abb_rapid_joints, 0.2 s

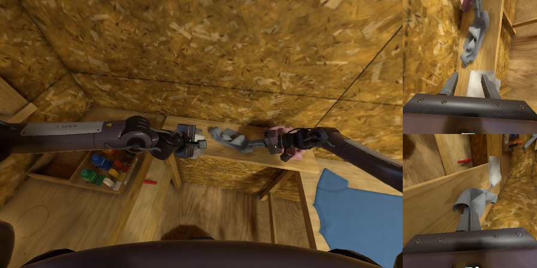R joints 49 60 -74 76 -35 37 -55, 549 -232 1029, 27 80 -53, 17 50 85, 2. L joints 84 45 -105 121 -29 -37 37, 502 11 1138, 60 -44 -67, -71 10 -70, 50. Torso joints 931. Base. Head 0 52. Camera 132 -2 1635, 62 0 -79, 0 -100 0
T_ROB_R: MoveAbsJ [49.1,59.8,-74.0,75.8,-34.7,36.6,-54.7], vmax, fine, tool0;
T_ROB_R: g_MoveTo 1.8;
T_ROB_L: MoveAbsJ [84.2,45.2,-105.0,121.1,-28.6,-37.3,36.9], vmax, fine, tool0;
T_ROB_L: g_MoveTo 50.3;
Set_torso [931.1];
Set_base [0.0,0.0,0.0];
Set_head [0.0,51.6];

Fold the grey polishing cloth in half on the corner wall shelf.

T_ROB_R: MoveAbsJ [50.6,60.9,-73.7,78.6,-36.5,34.2,-53.4], vmax, fine, tool0;
T_ROB_R: g_MoveTo 0.0;
T_ROB_L: MoveAbsJ [83.9,45.8,-104.9,121.2,-27.9,-36.4,36.9], vmax, fine, tool0;
T_ROB_L: g_MoveTo 60.3;
Set_base [0.1,0.0,0.0];
Set_head [-0.1,51.6];
